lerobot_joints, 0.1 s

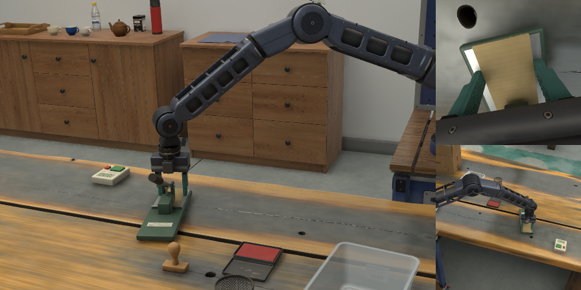R joints 66 62 13 65 -14 55 -68, 610 -877 34, 0 0 -100, -28 96 0, 65. Camera 2098 -42 800, -85 -39 -34, -40 92 -4
{"j1.pos": 66.2, "j2.pos": 61.7, "j3.pos": 13.0, "j4.pos": 64.8, "j5.pos": -13.9, "j6.pos": 55.1, "j7.pos": -68.1, "grip.pos": 59}

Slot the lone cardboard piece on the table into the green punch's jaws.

{"j1.pos": 66.2, "j2.pos": 61.7, "j3.pos": 13.0, "j4.pos": 64.7, "j5.pos": -13.9, "j6.pos": 55.2, "j7.pos": -68.2, "grip.pos": 75}
